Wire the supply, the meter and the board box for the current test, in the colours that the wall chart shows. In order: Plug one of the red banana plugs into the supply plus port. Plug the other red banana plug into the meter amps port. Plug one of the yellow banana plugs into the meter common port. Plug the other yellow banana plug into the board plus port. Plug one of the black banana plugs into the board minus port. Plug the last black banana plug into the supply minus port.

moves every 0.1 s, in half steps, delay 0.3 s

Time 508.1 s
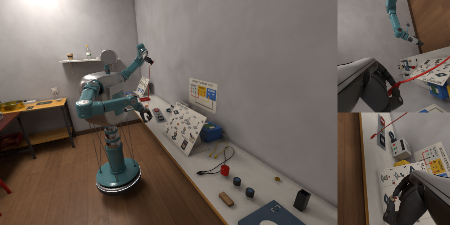C521 R460621524530594484548500588008t517530607i518563608m506544574e378572469 L467524621575564485519501598001t518465607i518444608m506455563e422524713

hold
hold
hold
hold
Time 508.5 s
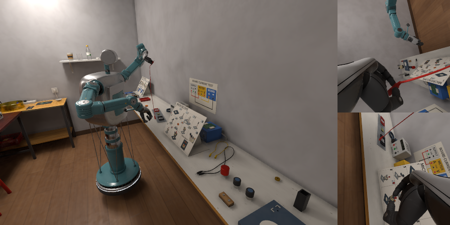C521 R460621524530594484548500588008t517530607i518563608m506544574e378572469 L467524621575564485519501598001t518465607i518444608m506455563e422524713

hold
hold
hold
hold
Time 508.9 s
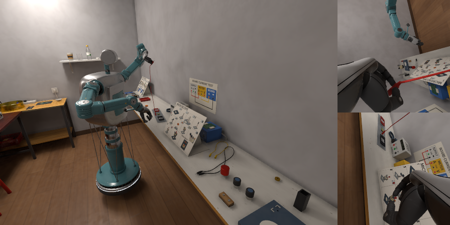C521 R460621524530594484548500588008t517530607i518563608m506544574e378572469 L467524621575564485519501598001t518465607i518444608m506455563e422524713

hold
hold
hold
hold
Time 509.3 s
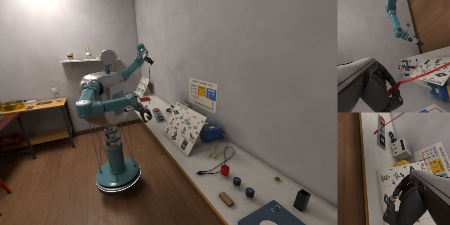C521 R460621524530594484548500588008t517530607i518563608m506544574e378572469 L467524621575564485519501598001t518465607i518444608m506455563e422524713

hold
hold
hold
hold
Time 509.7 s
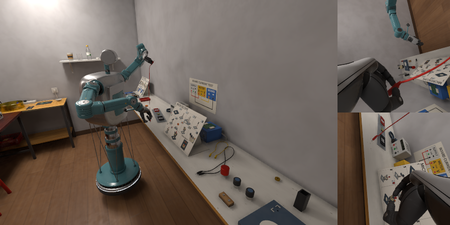C521 R460621524530594484548500588008t517530607i518563608m506544574e378572469 L467524621575564485519501598001t518465607i518444608m506455563e422524713

hold
hold
hold
hold
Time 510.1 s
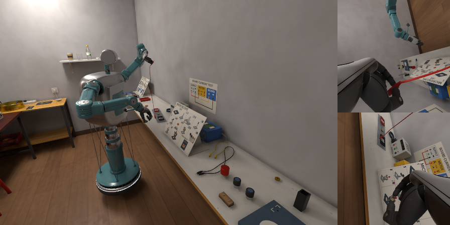C521 R460621524530594484548500588008t517530607i518563608m506544574e378572469 L467524621575564485519501598001t518465607i518444608m506455563e422524713

hold
hold
hold
hold
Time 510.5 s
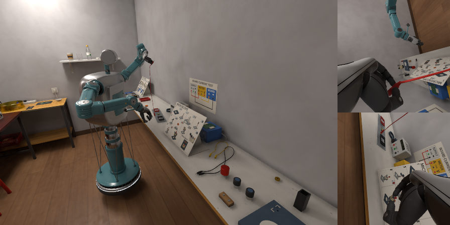C521 R460621524530594484548500588008t517530607i518563608m506544574e378572469 L467524621575564485519501598001t518465607i518444608m506455563e422524713

hold
hold
hold
hold
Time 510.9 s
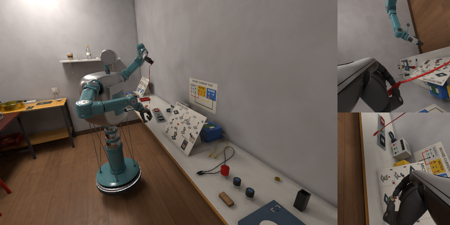C521 R460621524530594484548500588008t517530607i518563608m506544574e378572469 L467524621575564485519501598001t518465607i518444608m506455563e422524713

hold
hold
hold
hold
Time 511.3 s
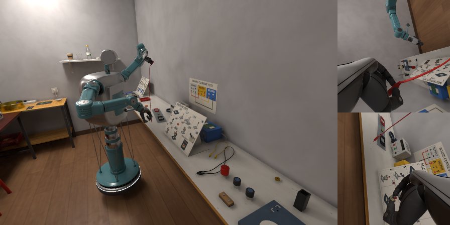C521 R460621524530594484548500588008t517530607i518563608m506544574e378572469 L467524621575564485519501598001t518465607i518444608m506455563e422524713

hold
hold
hold
hold
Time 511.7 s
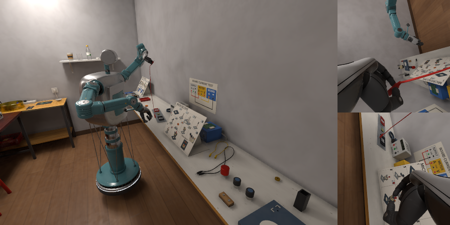C521 R460621524530594484548500588008t517530607i518563608m506544574e378572469 L467524621575564485519501598001t518465607i518444608m506455563e422524713

hold
hold
hold
hold
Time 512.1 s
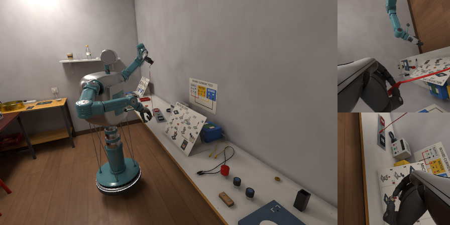C521 R460621524530594484548500588008t517530607i518563608m506544574e378572469 L467524621575564485519501598001t518465607i518444608m506455563e422524713

hold
hold
hold
hold
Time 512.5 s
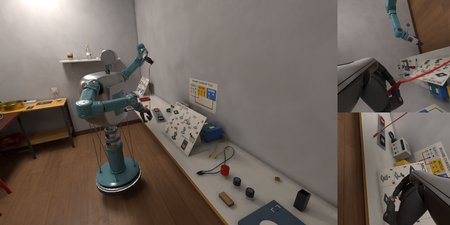C521 R460621524530594484548500588008t517530607i518563608m506544574e378572469 L467524621575564485519501598001t518465607i518444608m506455563e422524713

hold
hold
hold
hold
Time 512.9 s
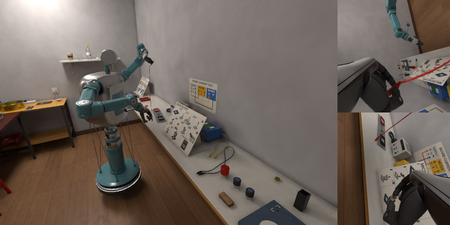C521 R460621524530594484548500588008t517530607i518563608m506544574e378572469 L467524621575564485519501598001t518465607i518444608m506455563e422524713

hold
hold
hold
hold
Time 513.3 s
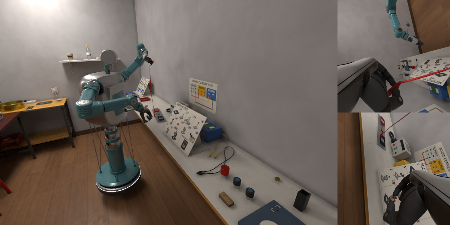C521 R460621524530594484548500588008t517530607i518563608m506544574e378572469 L467524621575564485519501598001t518465607i518444608m506455563e422524713

hold
hold
hold
hold
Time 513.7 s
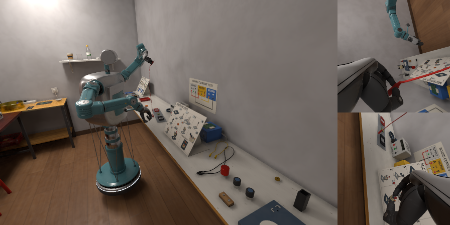C521 R460621524530594484548500588008t517530607i518563608m506544574e378572469 L467524621575564485519501598001t518465607i518444608m506455563e422524713

hold
hold
hold
hold
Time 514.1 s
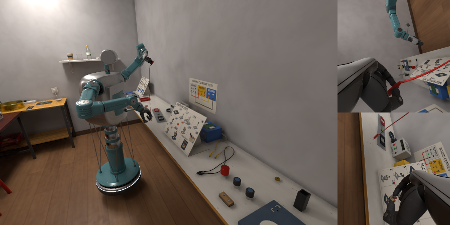C521 R460621524530594484548500588008t517530607i518563608m506544574e378572469 L467524621575564485519501598001t518465607i518444608m506455563e422524713

hold
hold
Lt499496498
hold
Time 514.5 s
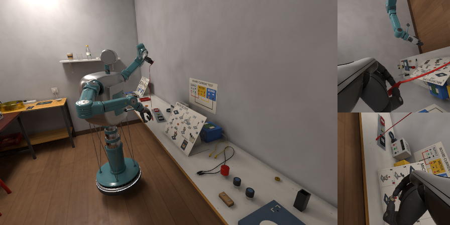C521 R460621524530594484548500588008t517530607i518563608m506544574e378572469 L467524621575564485519501598001t518465607i518444608m506455563e422524713

hold
hold
L523504501498500492500
L546506502496500482500
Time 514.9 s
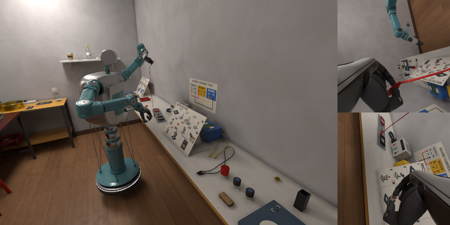C521 R460621524530594484548500588008t517530607i518563608m506544574e378572469 L467524621575564485519501598001t518465606i518444608m506455563e422524713

L568510500496500474500
L578512500495500470500
L584512501495500468500i501505497e513524503
L584512501494500466500t500495498i501506497e511522504
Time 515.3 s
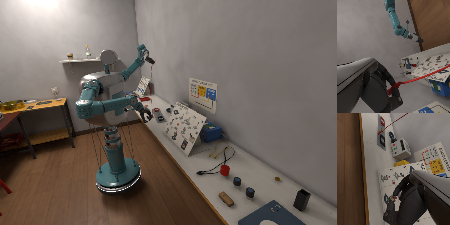C521 R460621524530594484548500588008t517530607i518563608m506544574e378572469 L470524621578561484519501598001t517465606i518444608m506455563e422525713

L584512501494500466500t500494497i501507496
L582514501495500468500t501493497
L577524502493498471500t501492496i502508495m500500499
L564534501494498477500i502509494
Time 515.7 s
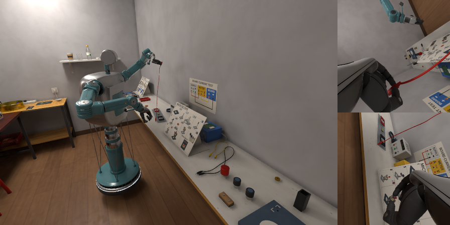C521 R460621524530594484548500588008t517530607i518563608m506544574e378572469 L487526621589543482520500598001t517465606i519444608m506455563e426530714

L535546500497500486500
L507552496499498496500t500493497i501508495
L487550487502492508500t500496499i501505497
L476542477502488516500
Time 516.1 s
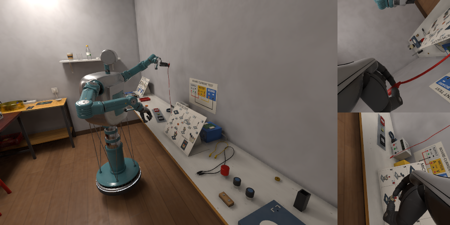C521 R460621524530594484548500588008t517530607i518563608m506544574e378572469 L506530621596520482519500598001t517465606i519444608m506455563e430536713

L471536472500486518500
L471534472501484520500t500496498i501504497m500500501
L469530472503482520500i501505497e518478473
L468530470503482520500
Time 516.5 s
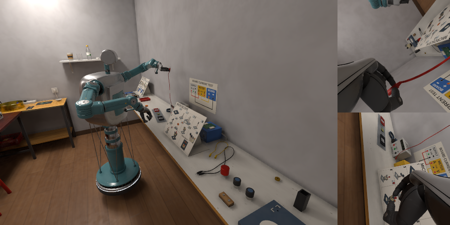C521 R460621524530594484548500588008t517530607i518563608m506544574e378572469 L504540619596524486514500599001t517465607i519444608m506455562e432540713

L466530469501484520500
L464532469497484523500
L462534468495482524500
L457536465493482524500
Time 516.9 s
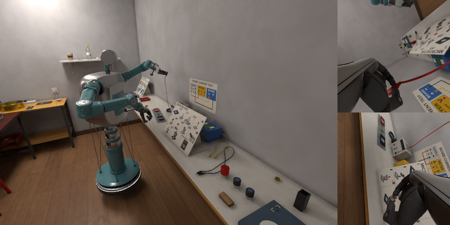C521 R460621524530594484548500588008t517530607i518563608m506544574e378572469 L498548614593537498502501600001t517465606i519444608m506455563e436536707

L457536465491480525500t501496498
L455536465491480525500t501495498
L455536465491480525500t501494497i501506496
L454536464491482523500t501493497i501507496
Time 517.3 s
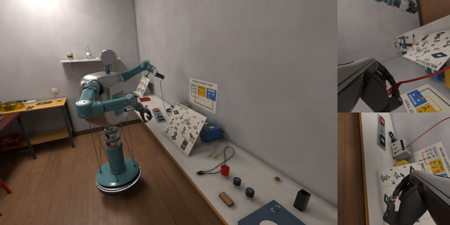C521 R460621524530594484548500588008t517530607i518563608m506544574e378572469 L489555607585552508489503599001t517465606i519444608m506455563e441533699

L454536464489482523500t501492496i502508495m500500499e519488448
L455538465489480525500i502509495e516488447
L455538467491480525500t501492496
L457536465491482525500
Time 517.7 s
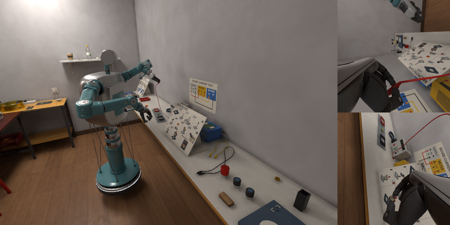C521 R460621524530594484548500588008t517530607i518563608m506544574e378572469 L481563601574565515476506597001t518465606i519444608m506455563e446531688

L457536465489482525500i500508495
L455538465489480525500t500494498i500507496
L455538467489480523500t501493497i501508495
L457536467491482523500t501492497i502509495
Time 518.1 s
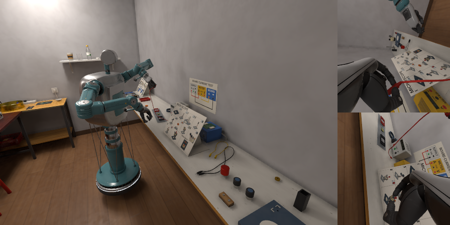C521 R460621524530594484548500588008t517530607i518563608m506544574e378572469 L469572593557580519460507591000t518465606i520444608m506455562e449529677

L457536467491482523500t501492496
L457540467491482525500
L463550472491482523500t501493497i501508495
L473560480491484521500i501507495e510528471
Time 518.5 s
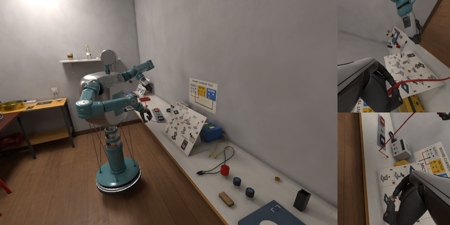C521 R460621524530594484548500588008t517530607i518563608m506544574e378572469 L459580586540590520446505584000t518465606i519444608m506455562e452531666

L495574497493490514500t501495498i501506496
L515580513t500494497i501507496
L521572520t500496498i501505497
L518552516500500500500t500497499i501504498
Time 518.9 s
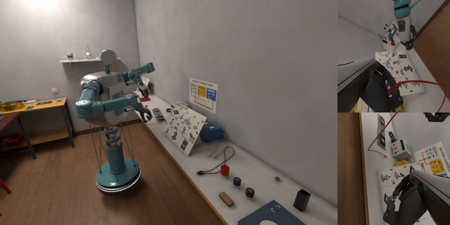C521 R460621523530594484548500588008t517530607i518563608m506544574e378572469 L451591580522596518435501576001t518465606i519444608m506455562e454536657

L508528508m500500501
hold
Li500504497
hold
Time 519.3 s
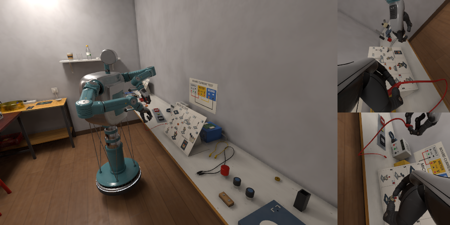C521 R461621524530594484548500588008t517530607i518563608m506544574e378572469 L454604582519597517434500575001t518465606i519444608m506455562e457546660

hold
hold
hold
hold
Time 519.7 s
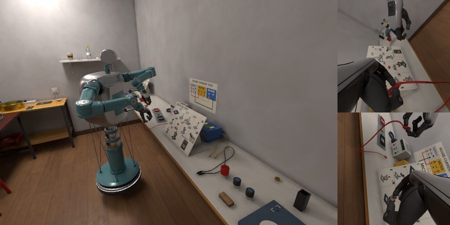C521 R460621524530594484548500588008t517530607i518563608m506544574e378572469 L454606583519597517434500575001t518466607i519444608m506455563e457546660

hold
hold
hold
hold
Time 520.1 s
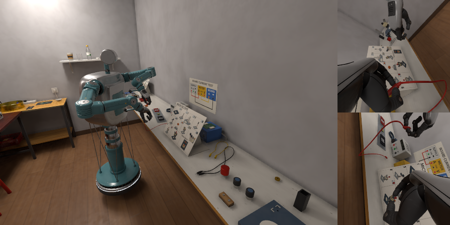C521 R460621524530594484548500588008t517530607i518563608m506544574e378572469 L454606583519597517434500575001t518466607i519444608m506455563e457546660

hold
hold
hold
hold
